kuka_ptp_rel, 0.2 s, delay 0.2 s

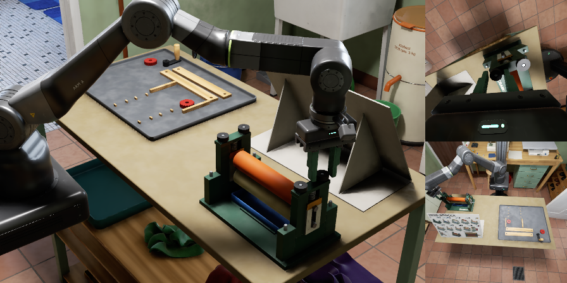R joints 46 60 32 0 87 60, 503 -559 186, 1 0 -100, -96 28 -1, 35. Torso joints 499. Base. Camera -288 -1275 890, 50 70 -51, 81 -59 -1

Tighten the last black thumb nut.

PTP_REL {A1 0.07, A2 0.12, A3 -0.20, A4 0.02, A5 0.30, A6 -22.03}
